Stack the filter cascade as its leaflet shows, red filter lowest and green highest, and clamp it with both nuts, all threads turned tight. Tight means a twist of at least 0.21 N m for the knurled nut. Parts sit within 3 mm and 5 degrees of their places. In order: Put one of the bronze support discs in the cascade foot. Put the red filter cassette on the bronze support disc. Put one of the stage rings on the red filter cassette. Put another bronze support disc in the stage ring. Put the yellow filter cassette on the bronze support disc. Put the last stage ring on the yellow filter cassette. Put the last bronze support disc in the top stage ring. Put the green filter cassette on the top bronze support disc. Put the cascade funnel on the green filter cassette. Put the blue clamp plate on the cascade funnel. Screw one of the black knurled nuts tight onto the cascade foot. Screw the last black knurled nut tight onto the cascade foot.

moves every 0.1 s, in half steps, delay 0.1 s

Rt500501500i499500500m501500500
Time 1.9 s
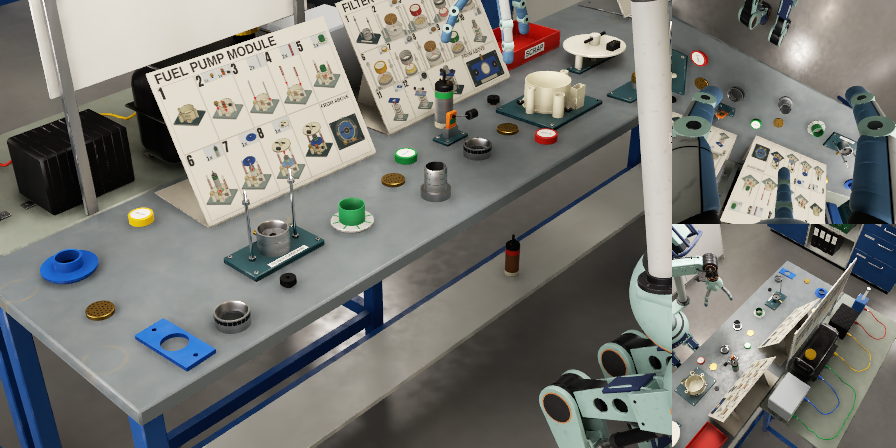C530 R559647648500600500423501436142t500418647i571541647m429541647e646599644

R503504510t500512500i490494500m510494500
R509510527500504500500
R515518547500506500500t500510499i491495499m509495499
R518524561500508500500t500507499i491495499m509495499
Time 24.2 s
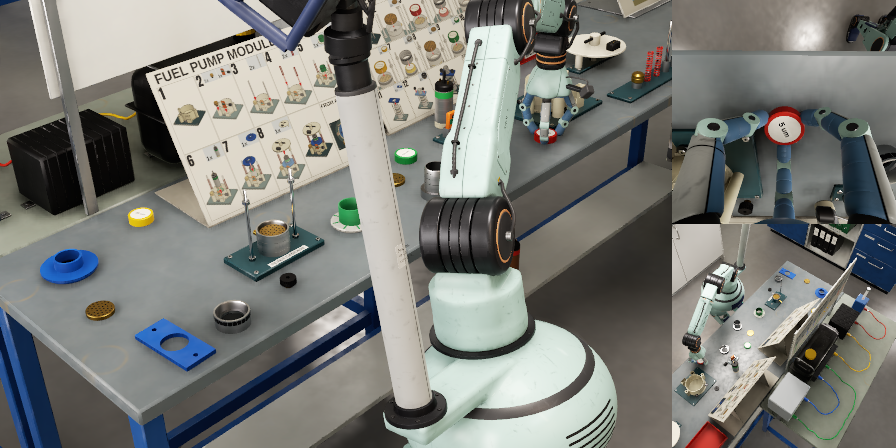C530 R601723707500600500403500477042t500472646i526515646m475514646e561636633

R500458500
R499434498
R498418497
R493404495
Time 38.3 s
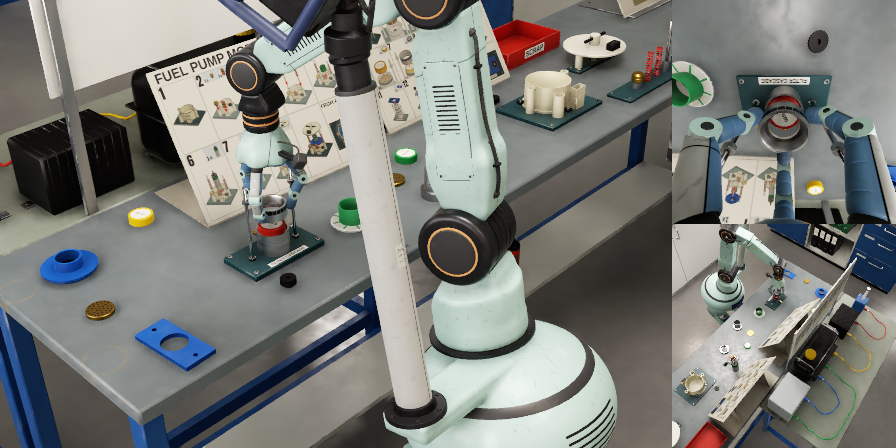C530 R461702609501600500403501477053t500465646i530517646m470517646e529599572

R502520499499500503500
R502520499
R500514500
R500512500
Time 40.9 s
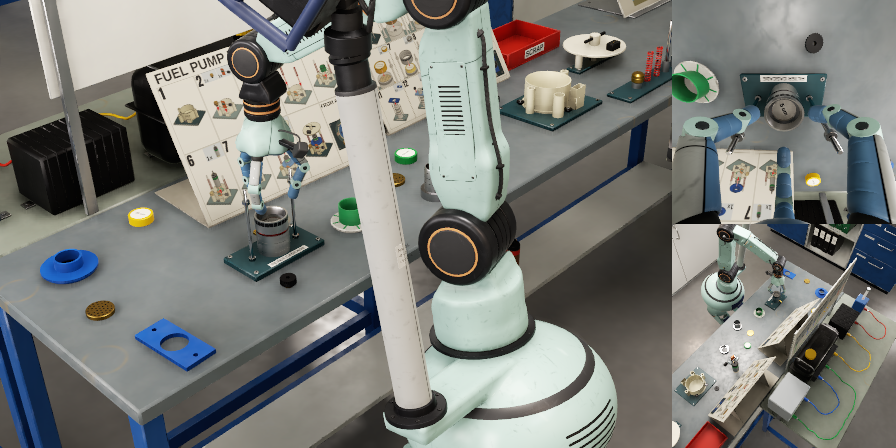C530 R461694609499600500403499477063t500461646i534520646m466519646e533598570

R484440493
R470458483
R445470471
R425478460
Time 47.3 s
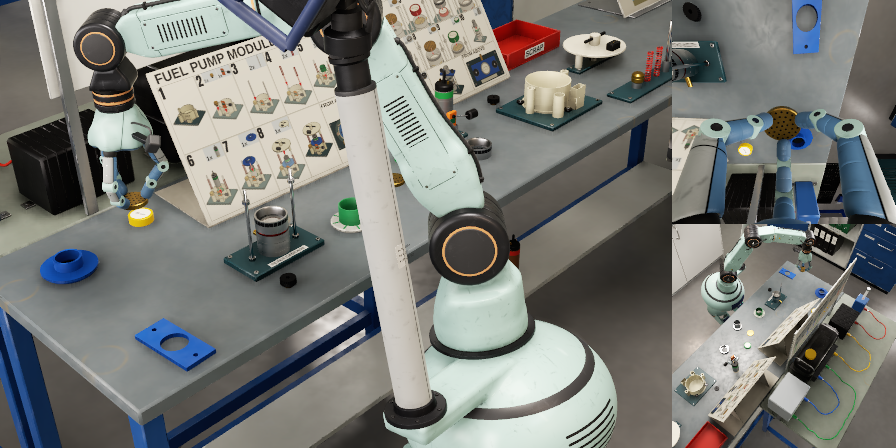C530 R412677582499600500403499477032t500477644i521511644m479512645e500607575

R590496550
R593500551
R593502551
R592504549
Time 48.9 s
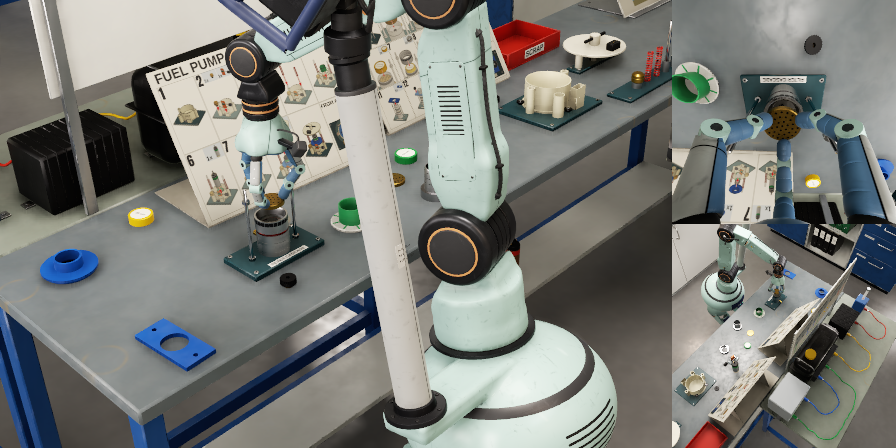C530 R461697609500600500403500477032t500477644i520511644m478512645e531598571

hold
hold
R498510501
R496520500
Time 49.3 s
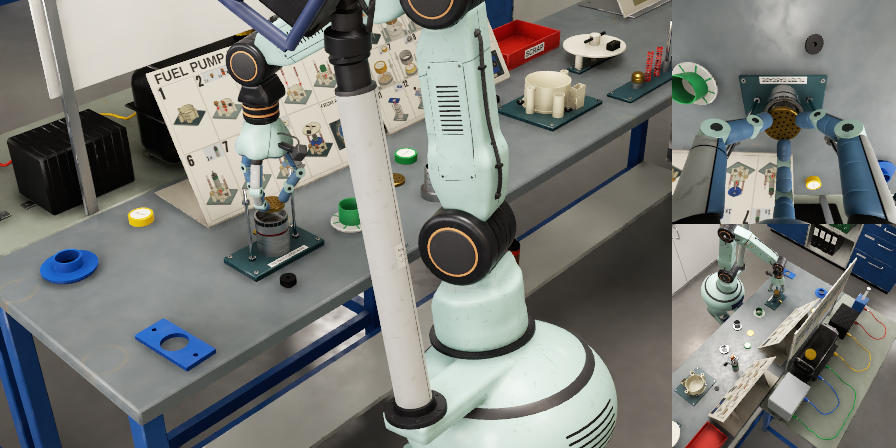C530 R461698609500600500403500477032t500476644i520512644m478512645e531598571

R497520499
R499516498
R500510500
hold
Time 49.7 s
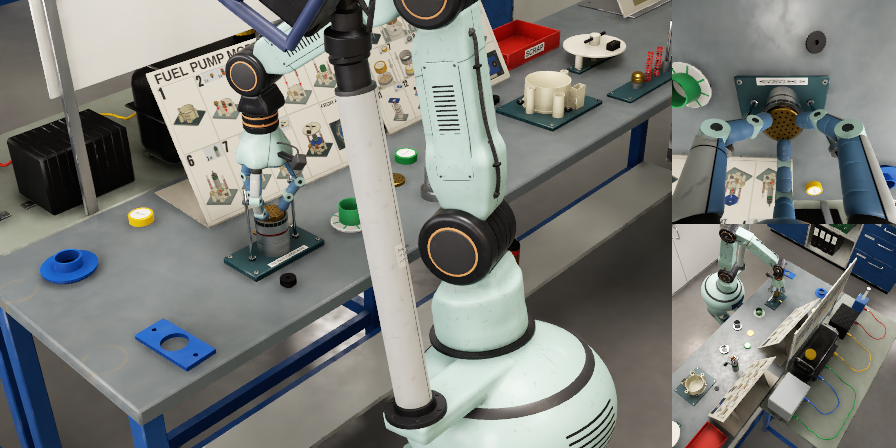C530 R460702609500600500403500477032t500476644i520512644m478512645e529599572

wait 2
Rt500518491i476486485m525486485
Rt500507497i488494494m513493494
Rt500494501i504502501m497502500
Rt500489502i510506502m491505502
Rt500487502i511507502m489506502
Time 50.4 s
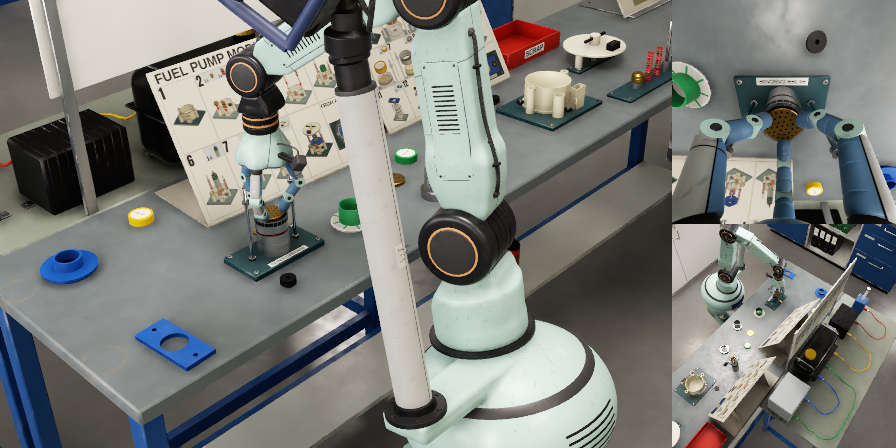C530 R460703609500600500403500477033t500475644i521511644m479512645e529599572

Rt500493502i508505502m493504502
Rt500498501i503502501
Rt500501500
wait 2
R500482500t500496500i503502500m497502500
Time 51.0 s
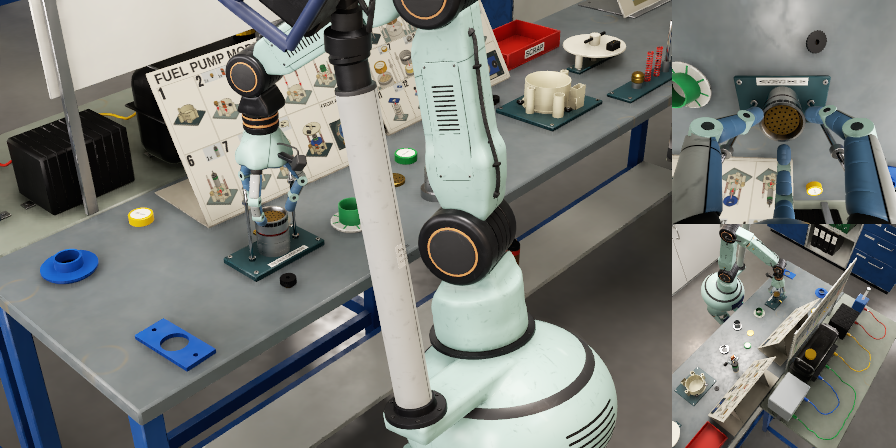C530 R460703609500600500403500477055t500465647i531518647m469517647e529599572

R500458500
R500436500
R500422500
R497420502
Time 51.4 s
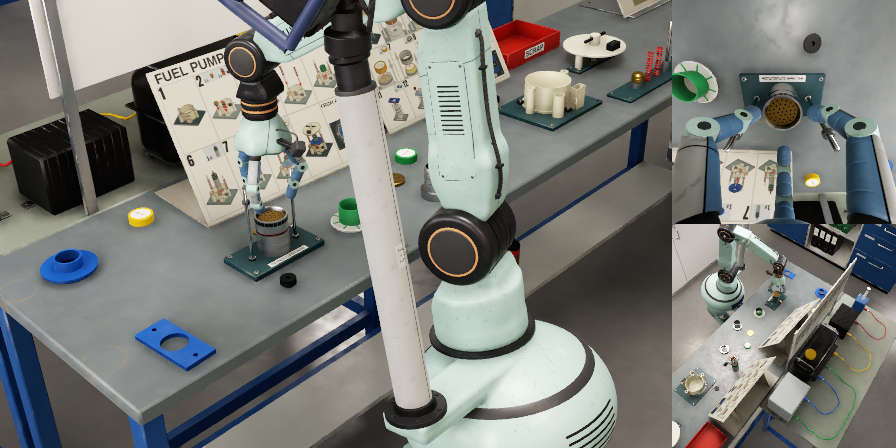C530 R460696609500600500403500477061t500462647i533519647m467519647e532598570

R490426503500502500500
R474448510500504500500
R453468519500506500500
R431488528500510500500
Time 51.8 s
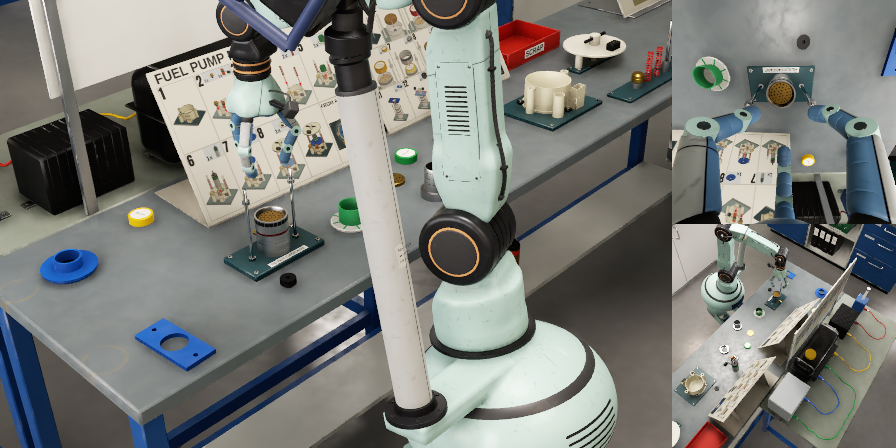C530 R458679610500600500402500478062t500461647i534520647m466519647e534598570

R414498535500512500500
R409500538500514500500
R403500541500516500500
R404500545501518502500
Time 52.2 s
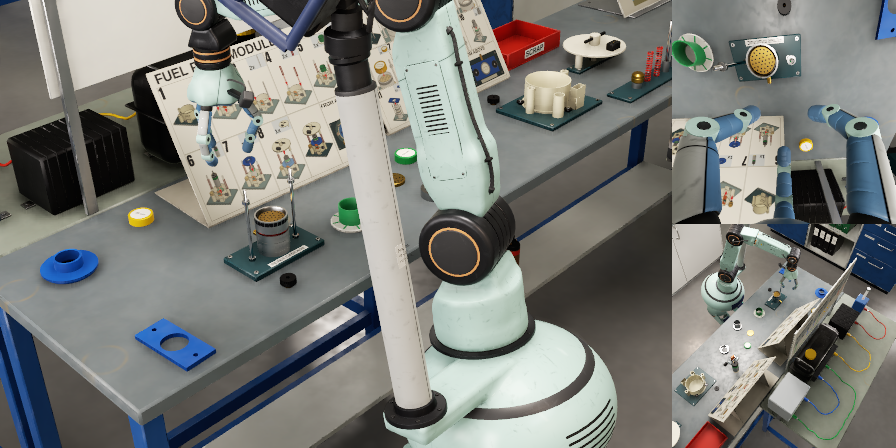C530 R443677616500600500401500485062t500461647i534520647m466519647e518601578

R406500549501520502500
R408500552501520502500
R409500554501520502500
R417500552501518502500
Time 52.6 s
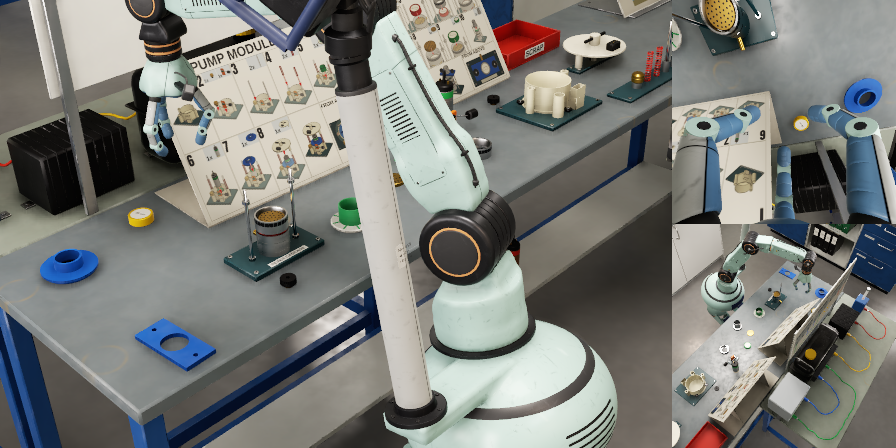C530 R422677626501600500400501500062t500461647i534520647m466519647e497612587

R424500552501516502500
R436500545501514502500
R451504535501510502500
R468516525501508502500
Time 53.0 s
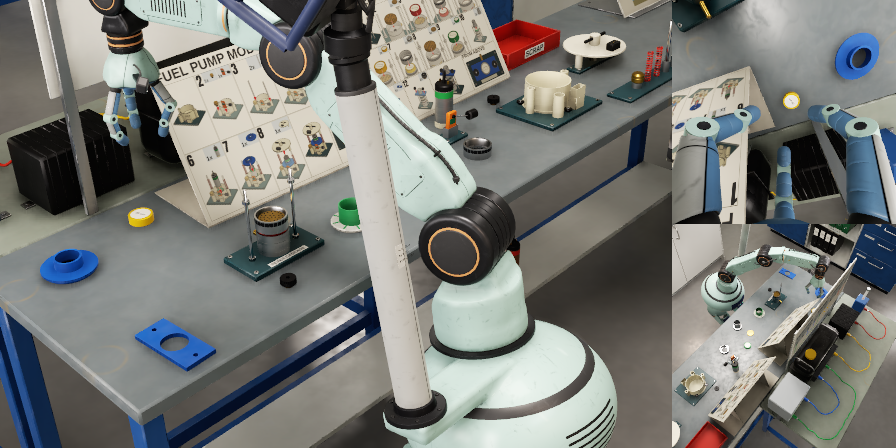C530 R403677638501600500401501514062t500461647i534520647m466519647e479630597

R478530517503508501500
R483542514503508501500
R484556512500508500500
R487568510500510500500
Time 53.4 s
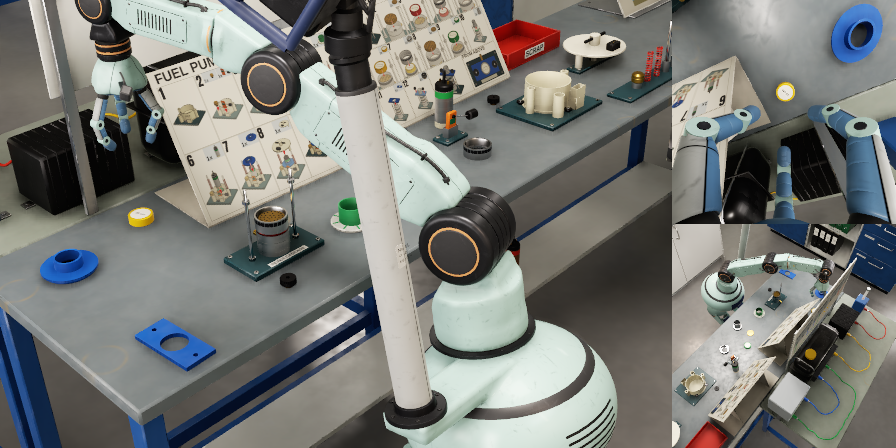C530 R398683642500600501402500520062t500461647i534520647m466519647e472640600

R491582508500512500500
R496578505501510502500
R498570501501508502500
R500556500501506502500
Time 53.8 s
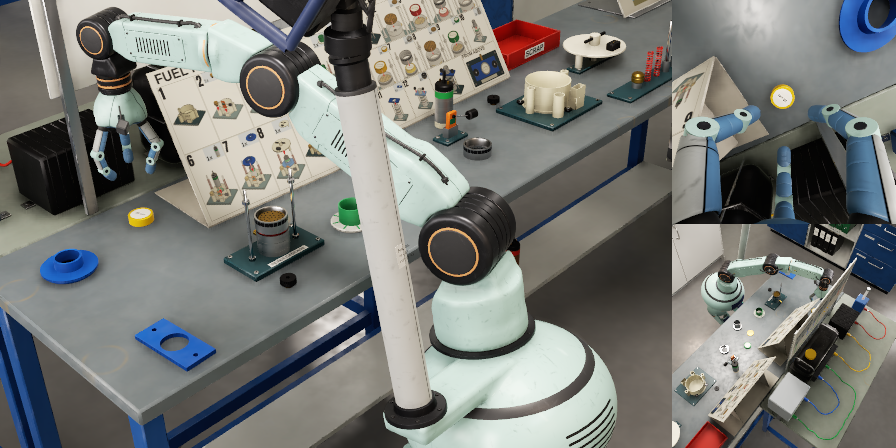C530 R396700644500600501404500528062t500461647i534520647m466519647e472640601

R500538500500504500500
R500518500
R500506500
hold
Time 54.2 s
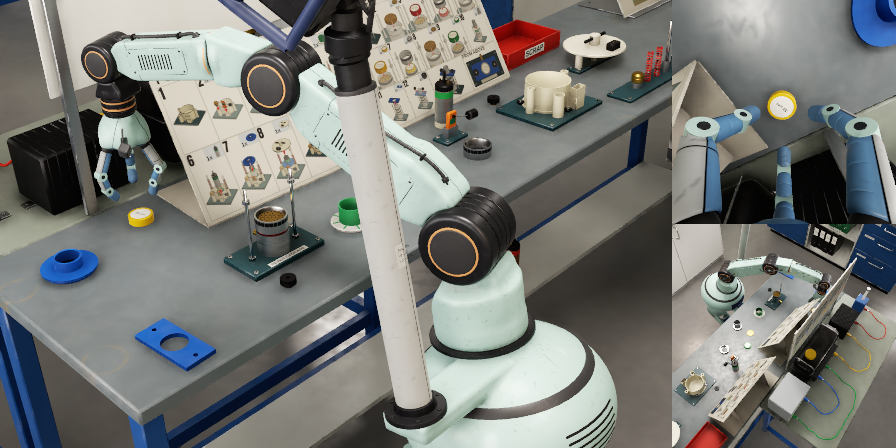C530 R396709644500600501405500531062t500461647i534520647m466519647e472640601

hold
R502518499
R503538498
R504550500498500501500
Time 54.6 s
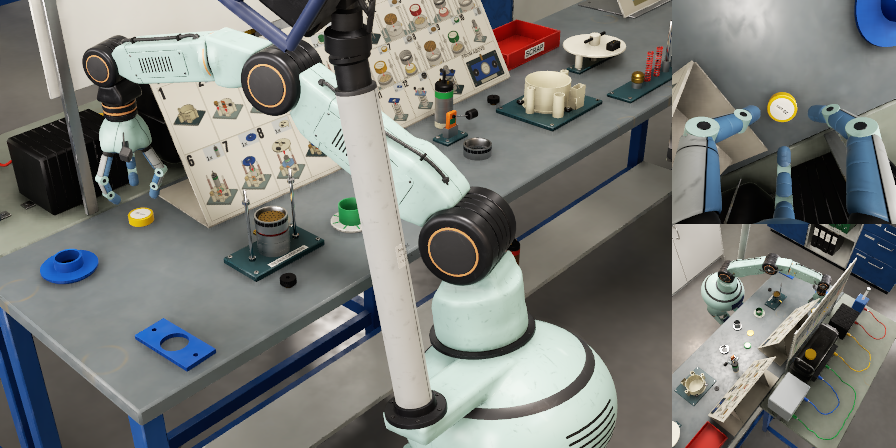C530 R396710644500600501405500531062t500461647i534520647m466519647e472640601

R503550501
R502544499
R500532500
R500516500
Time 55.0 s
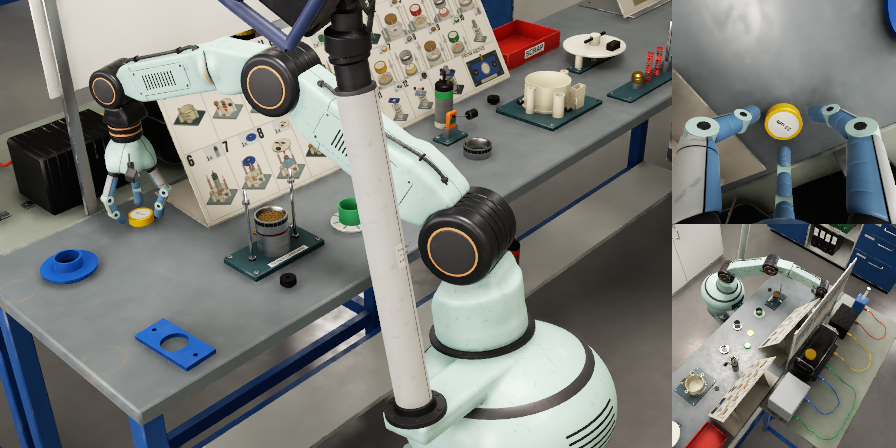C530 R397722644500600500405500531062t500461647i534520647m466519647e472641602

R500504500
hold
hold
Rt500506500i494497500m506497500
Rt500512500i489494500m511494500
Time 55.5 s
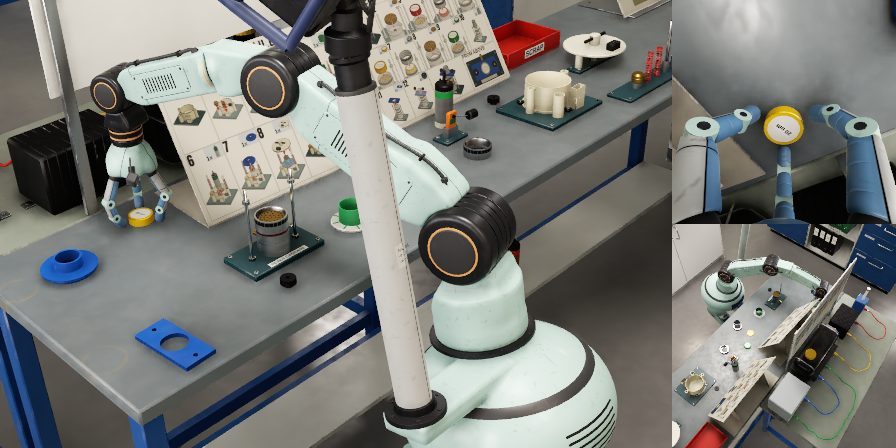C530 R397723644500600500405500531062t500461647i534520647m467519647e471642602

Rt500509500i492495500m507496500
Rt500504499i494496498m506496498
Rt500506497i491495496m509494496
Rt500509497i489493495m512493495
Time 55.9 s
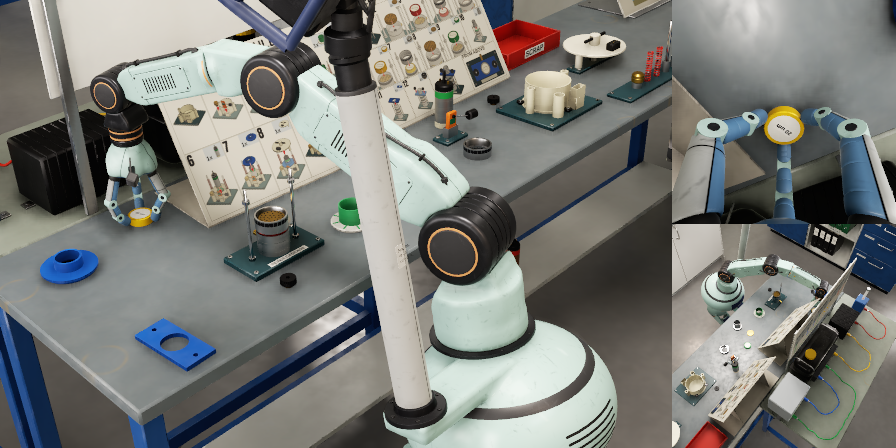C530 R397723644500600500405500531044t500470647i526515647m474515647e471642602

R500496500i490494496
R500480500
R500458500
R500434500500498500500
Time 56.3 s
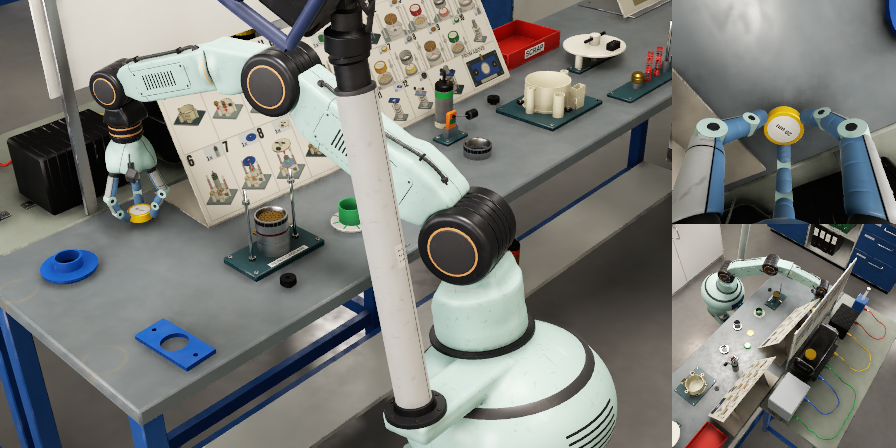C530 R397720644500600500405500531042t500471646i525514646m475514646e472641602

R502416499500496500500
R506404494500494500500
R513398490500490500500
R524400482500486500500
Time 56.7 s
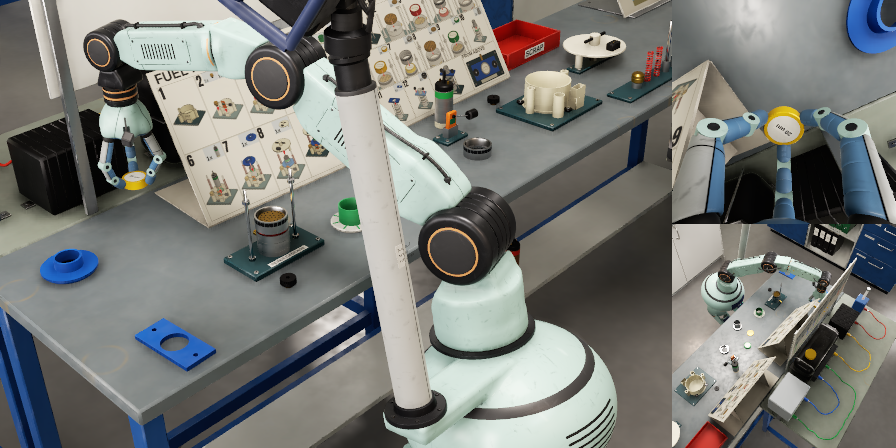C530 R397703643500600500404500528042t500471646i525514646m475514646e474637600

R534402471500482500500
R550416458499482498500
R563436449499482498500
R574456440499480498500
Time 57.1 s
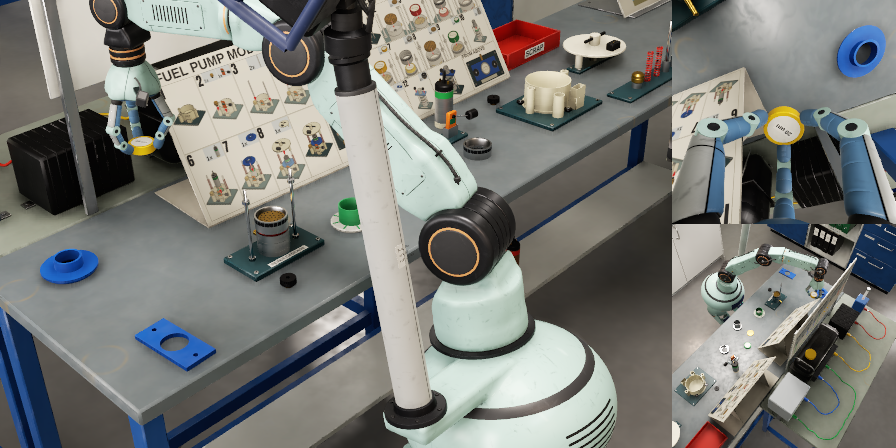C530 R404683637499600500401499516042t500471646i525514646m475514646e482626595

R581476436499480498500
R585490434500480500500
R586498438500480500500
R591500442499480498500
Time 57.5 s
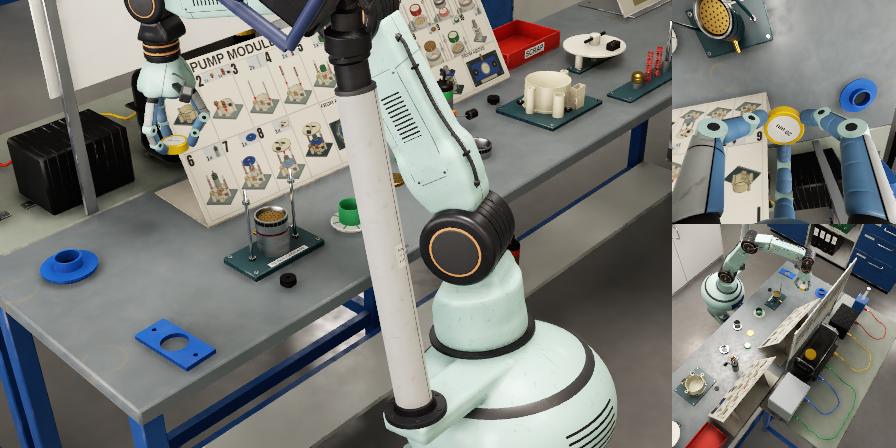C530 R424676622499600501400499499042t500471646i525514646m475514646e501609585

R598500450499480498500
R601502464499482498500
R604504473499484498500
R596512483499486498500
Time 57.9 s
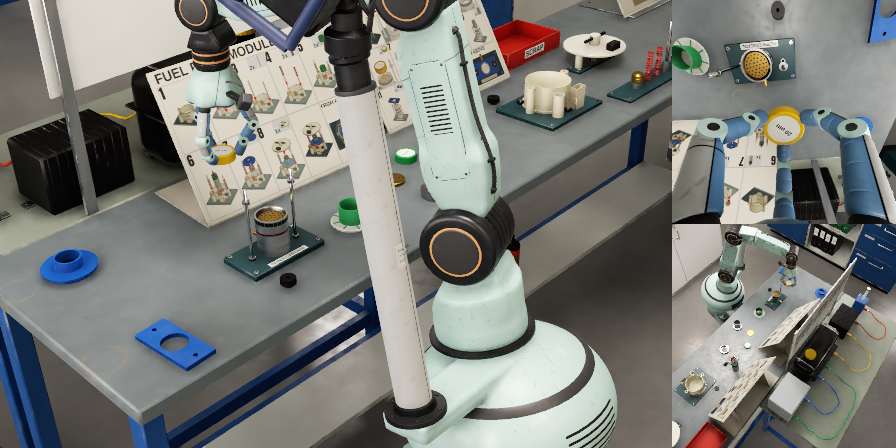C530 R445676612499600500401499484042t500471646i525514646m475514646e522600576

R580524487499490498500
R553540493499494498500
R526552497499496498500
R509564500
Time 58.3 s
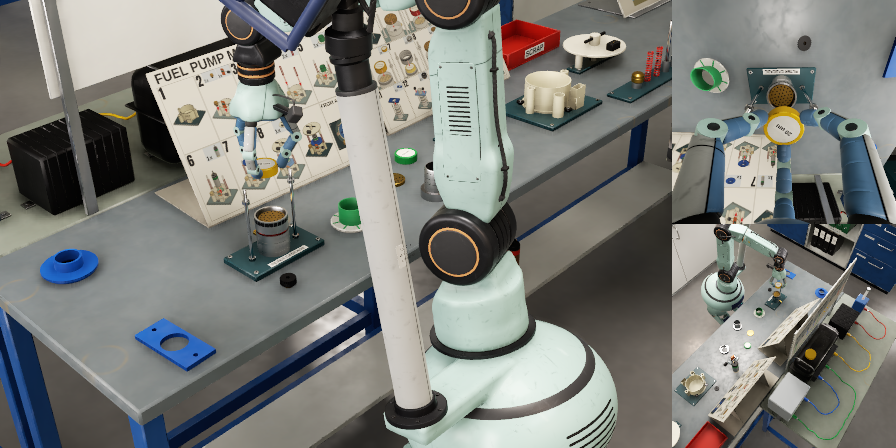C530 R460683609499600500403499477042t500471646i525514646m475514646e536598569

R500568500
R500558500
R500540500
R500522500
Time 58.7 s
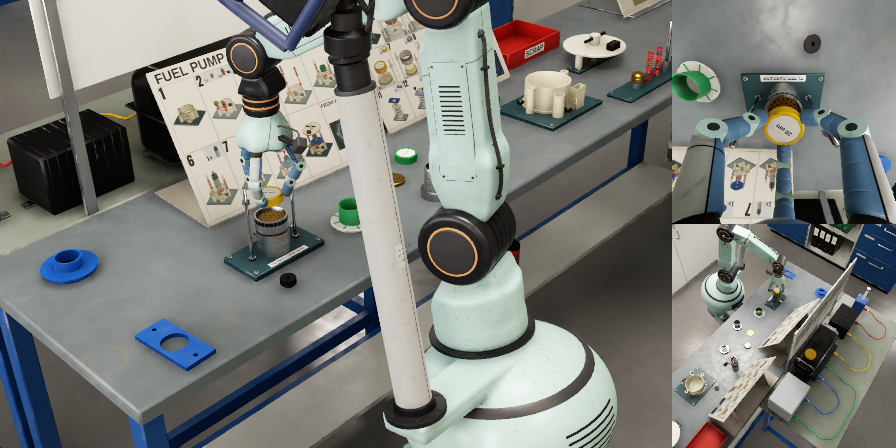C530 R461696609499600500403499477042t500471646i525514646m475514646e533598570

hold
hold
hold
R500510500502498499500
R498522501
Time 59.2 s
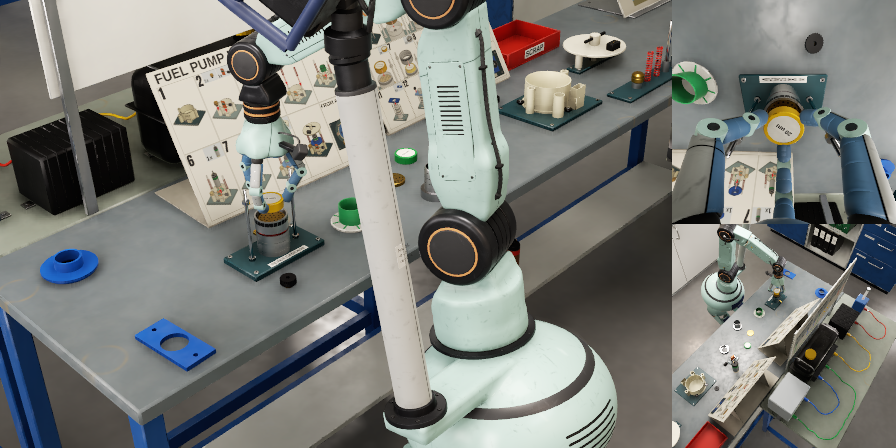C530 R461698609499600500403499477042t500471646i525514646m475514646e532598571

R498522501
R500516500
hold
hold
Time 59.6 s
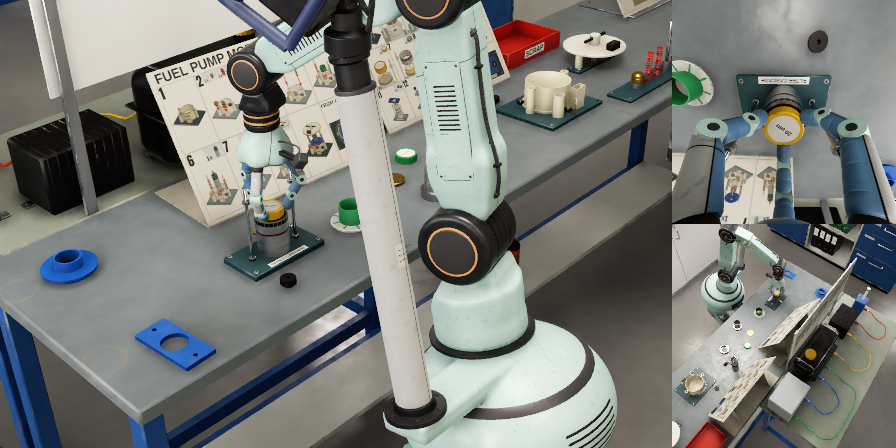C530 R461702609500600500403500476042t500471646i525514646m475514646e530599572

R500500500
hold
R500500500499500498500t500507498i492496498m508496498
Rt500502499i497499499m503498499
Rt500499500i501500500m499500500
